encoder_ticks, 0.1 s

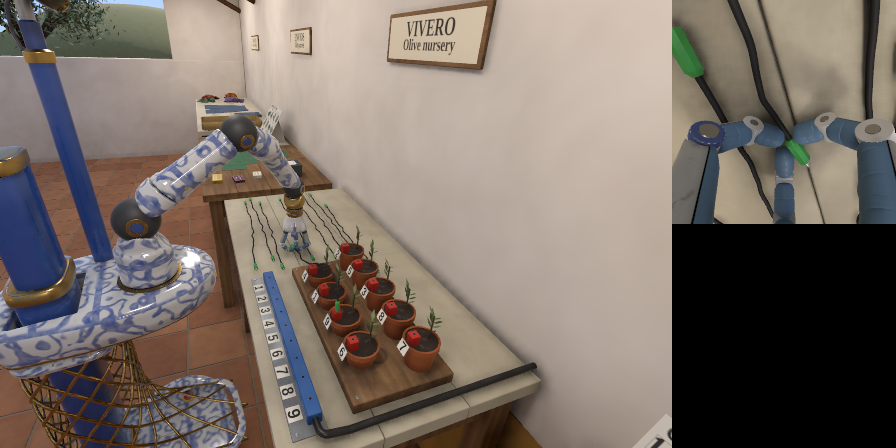R joints -1 50 23 95 -27 40 -90, 535 144 -2, 0 0 -100, -61 79 0, 12, tips 0 -9 131, 14 9 131, -14 9 131. Torso joints 523. Base. Camera 143 -928 680, 41 79 -45, 89 -45 3
2041,2614,2306,3134,1737,2509,1020,12,0,-9,131,14,9,131,-14,9,131,523,0,0,2048

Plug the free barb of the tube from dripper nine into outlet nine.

2039,2622,2305,3133,1737,2505,1022,12,0,-6,132,16,9,133,-15,9,132,522,0,0,2048
